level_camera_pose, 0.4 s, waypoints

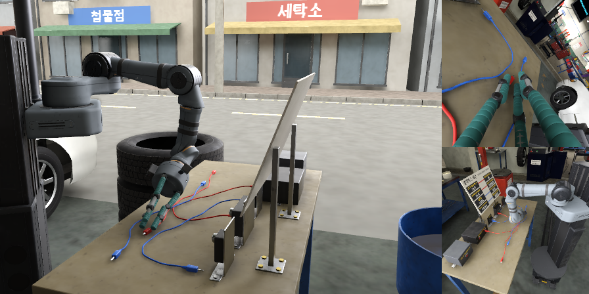R -191 433 960, -25 42 -87, -12 -91 -40, 23. Base. Camera 461, 0 23 97, 100 -1 0
R452608490475542413488409460023 B500500500

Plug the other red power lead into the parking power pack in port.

R454610490466542416484409461023
